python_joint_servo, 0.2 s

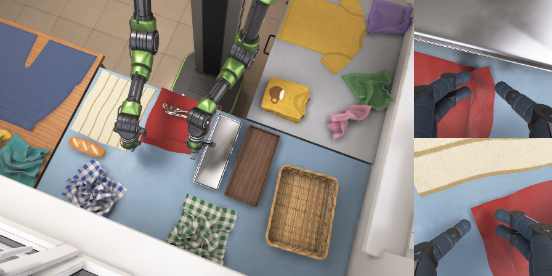R joints -12 27 66 -10 -69 -160, 626 -112 52, -26 0 -97, -96 11 26, 32, tips 0 -25 146, 12 24 147, -12 24 146. L joints -11 6 92 -15 -59 -157, 574 150 47, 3 0 -100, 99 14 3, 32, tips 0 25 146, 12 -24 146, -12 -24 147. Torso joints 655. Base. Camera 784 273 1268, -22 -7 -97, -36 93 1
right.servo_j([-0.215, 0.466, 1.152, -0.169, -1.211, -2.801])
right.gripper.move(0.032)
right.move_thumb(0.000, -0.025, 0.146)
right.move_index(0.012, 0.024, 0.147)
right.move_middle(-0.012, 0.024, 0.146)
left.servo_j([-0.195, 0.107, 1.604, -0.260, -1.023, -2.745])
left.gripper.move(0.032)
left.move_thumb(0.000, 0.025, 0.146)
left.move_index(0.012, -0.024, 0.146)
left.move_middle(-0.012, -0.024, 0.147)
torso.move(0.655)
base.move(0.000, 0.000, 0.000)

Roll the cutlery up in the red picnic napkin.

right.servo_j([-0.220, 0.423, 1.225, -0.171, -1.214, -2.806])
right.gripper.move(0.033)
right.move_thumb(0.000, -0.026, 0.146)
left.servo_j([-0.201, 0.084, 1.638, -0.267, -1.019, -2.749])
left.gripper.move(0.033)
left.move_thumb(0.000, 0.026, 0.146)
left.move_middle(-0.012, -0.025, 0.147)
